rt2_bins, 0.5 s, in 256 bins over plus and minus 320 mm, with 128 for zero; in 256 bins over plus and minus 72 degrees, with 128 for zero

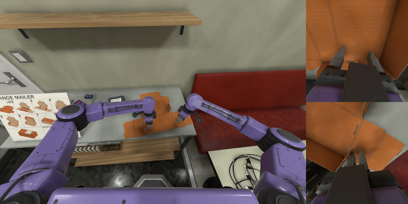R 497 -182 32, -1 23 -97, 76 -63 -16, 14. L 486 28 15, 0 0 -100, -100 -6 0, 70. Base. Camera 124 -1 662, 65 0 -76, 0 -100 0

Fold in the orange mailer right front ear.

0 118 149 125 129 131 188 216 128 128 128 128 128 128 65 128 128 128
